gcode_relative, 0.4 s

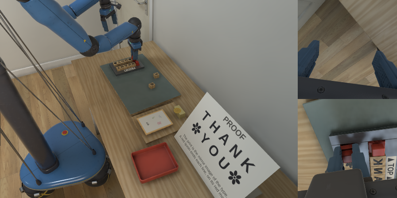R 590 -118 56, 3 12 -99, -29 -95 -13, 19. L 612 143 159, 9 -4 -100, -93 -35 -7, 94. Camera -132 -1029 817, 49 52 -70, 73 -68 0

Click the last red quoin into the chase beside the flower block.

T1 G91 G1 X0.9 Y1.1 Z-4.6 A-4.7 B1.5 C0.0 S0.0
